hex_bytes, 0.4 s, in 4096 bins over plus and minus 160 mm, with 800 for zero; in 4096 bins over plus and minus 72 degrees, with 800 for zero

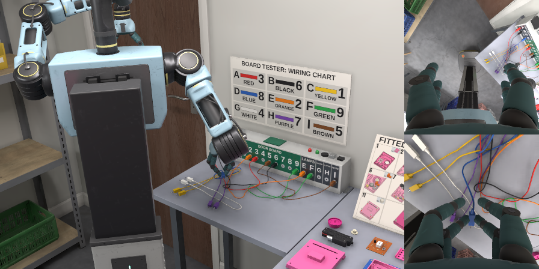R 30 841 1552, 0 100 0, 98 0 18, 20, tips 18 -18 131, 19 18 131, -19 11 131, -19 -10 131. L -305 406 1702, 0 100 0, 99 0 11, 112, tips 19 66 131, 19 -66 131, -19 -66 131, -19 66 131. Base. Camera 936, -2 40 91, 100 5 0

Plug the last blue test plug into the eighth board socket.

7CFA8E8028068044A1D1D800800800800800800800800800800800800800800800800800800000800800800800800800800800800800800800800800800
